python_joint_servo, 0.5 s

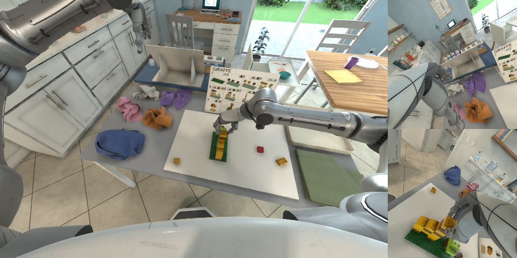R joints 43 67 -59 129 74 -48 -9, 503 -178 179, 0 0 -100, 26 97 0, 26, tips 15 31 134, 26 73 135, 7 73 135, -11 46 60. L joints 82 51 -50 109 64 -97 68, 688 140 515, 0 0 -100, -100 0 0, 104, tips 9 10 133, 25 -112 135, 6 -113 135, -11 -113 131. Torso joints 795. Base. Camera 130 -5 724, 59 -4 -81, -6 -100 0
right.servo_j([0.743, 1.171, -1.035, 2.248, 1.290, -0.839, -0.158])
right.gripper.move(0.026)
right.move_thumb(0.015, 0.031, 0.134)
right.move_index(0.026, 0.073, 0.135)
right.move_middle(0.007, 0.073, 0.135)
right.move_ring(-0.011, 0.046, 0.060)
left.servo_j([1.431, 0.891, -0.874, 1.896, 1.116, -1.697, 1.183])
left.gripper.move(0.104)
left.move_thumb(0.009, 0.010, 0.133)
left.move_index(0.025, -0.112, 0.135)
left.move_middle(0.006, -0.113, 0.135)
left.move_ring(-0.011, -0.113, 0.131)
torso.move(0.795)
base.move(0.000, 0.000, 0.000)

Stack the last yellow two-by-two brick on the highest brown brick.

right.servo_j([0.731, 1.157, -1.045, 2.231, 1.273, -0.831, -0.167])
right.gripper.move(0.011)
right.move_thumb(0.015, 0.060, 0.123)
right.move_index(0.024, 0.057, 0.130)
right.move_middle(0.007, 0.059, 0.129)
left.servo_j([1.431, 0.890, -0.875, 1.892, 1.115, -1.696, 1.181])
